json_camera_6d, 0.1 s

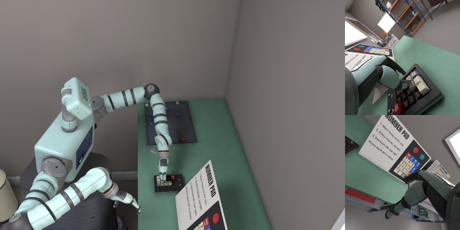R -184 374 1280, -3 77 63, 98 15 -14, 81, tips 13 -10 103, 18 89 104, 3 90 105. L -51 330 1615, -1 88 48, -10 -48 87, 10, tips 13 -24 105, 13 -56 105, 5 -36 62. Camera 1331, 3 -77 -63
{"right": {"position": [-0.184, 0.374, 1.280], "rotation": [0.207, -0.616, 0.760, 0.978, 0.154, -0.142], "gripper": 0.081, "thumb": [0.013, -0.010, 0.103], "index": [0.018, 0.089, 0.104], "middle": [0.003, 0.090, 0.105]}, "left": {"position": [-0.051, 0.330, 1.615], "rotation": [-0.995, 0.038, -0.088, -0.095, -0.476, 0.874], "gripper": 0.010, "thumb": [0.013, -0.024, 0.105], "index": [0.013, -0.056, 0.105], "middle": [0.005, -0.036, 0.062]}}

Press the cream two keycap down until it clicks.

{"right": {"position": [-0.182, 0.375, 1.280], "rotation": [0.208, -0.616, 0.760, 0.978, 0.156, -0.142], "gripper": 0.081, "thumb": [0.013, -0.010, 0.103], "index": [0.018, 0.089, 0.104], "middle": [0.003, 0.090, 0.105]}, "left": {"position": [-0.051, 0.340, 1.621], "rotation": [-0.995, 0.036, -0.090, -0.096, -0.469, 0.878], "gripper": 0.016, "thumb": [0.012, -0.017, 0.106], "index": [0.013, -0.056, 0.105], "middle": [0.005, -0.037, 0.062]}}
